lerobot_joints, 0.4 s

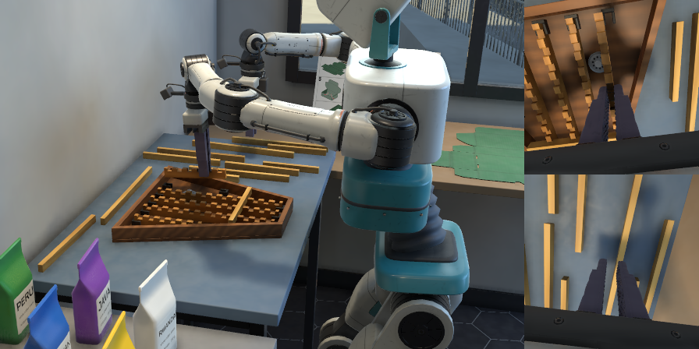R joints 86 74 -81 105 -89 96 35, 419 -397 924, 0 1 -100, -7 -100 0, 16. L joints 94 -8 -91 57 -82 93 -118, 479 -81 924, -8 1 -100, -5 -100 -1, 9. Torso joints 330. Base. Camera 91 1547 1617, 14 -91 -39, -99 -16 2
{"right_j1.pos": 86.5, "right_j2.pos": 74.2, "right_j3.pos": -80.7, "right_j4.pos": 105.2, "right_j5.pos": -89.1, "right_j6.pos": 95.9, "right_j7.pos": 35.1, "right_grip.pos": 12, "left_j1.pos": 94.1, "left_j2.pos": -7.5, "left_j3.pos": -91.1, "left_j4.pos": 57.3, "left_j5.pos": -81.9, "left_j6.pos": 93.2, "left_j7.pos": -118.1, "left_grip.pos": 7, "t1.pos": 330.2, "forward.pos": 0.0, "left.pos": 0.0, "turn_left.pos": 0.0}

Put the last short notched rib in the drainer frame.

{"right_j1.pos": 84.6, "right_j2.pos": 75.4, "right_j3.pos": -81.4, "right_j4.pos": 103.5, "right_j5.pos": -90.6, "right_j6.pos": 93.5, "right_j7.pos": 34.2, "right_grip.pos": 12, "left_j1.pos": 92.1, "left_j2.pos": -9.8, "left_j3.pos": -92.2, "left_j4.pos": 54.5, "left_j5.pos": -83.2, "left_j6.pos": 91.1, "left_j7.pos": -118.8, "left_grip.pos": 0, "t1.pos": 330.3, "forward.pos": -0.2, "left.pos": 0.0, "turn_left.pos": 0.0}
